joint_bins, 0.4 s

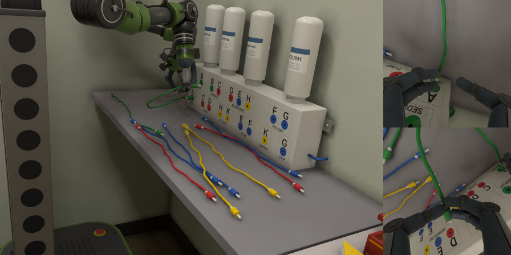R joints -27 -12 106 -22 -110 -31, 388 -114 145, 31 12 -94, 50 82 27, 2, tips 0 -12 128, 12 4 131, -12 12 131. L joints -26 5 75 -31 -98 -48, 455 102 66, 14 -6 -99, -22 97 -9, 26, tips 0 22 130, 12 -21 131, -12 -21 131. Torso joints 821. Base. Camera -196 -1188 436, 46 82 -34, 88 -46 9

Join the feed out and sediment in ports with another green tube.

97 170 82 126 125 120 0 128 128 128 128 128 128 128 128 128 168 89 179 158 141 124 53 128 128 128 128 128 128 128 128 128 128 128 128 128
